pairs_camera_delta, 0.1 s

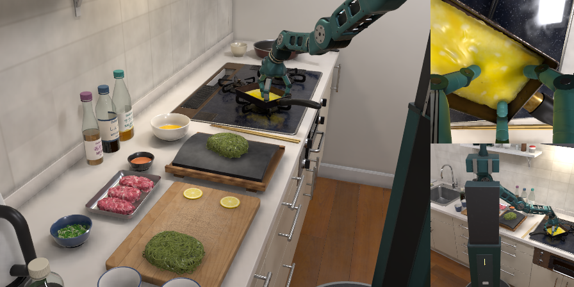R 213 -173 1703, 1 89 46, 58 37 -73, 73, tips 0 -45 153, 38 22 153, -39 22 152. Base. Camera 681, 0 -89 -45

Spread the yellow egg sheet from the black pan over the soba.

position x=+0 y=+0 z=+0 rotation rx=+0.0 ry=+0.1 rz=+0.1 grip=-6 thumb thumb_x=+0 thumb_y=+5 thumb_z=+0 index index_x=-4 index_y=-2 index_z=+0 middle middle_x=+4 middle_y=-2 middle_z=+0 | base forward=+0 left=+0 turn_left=+0.0
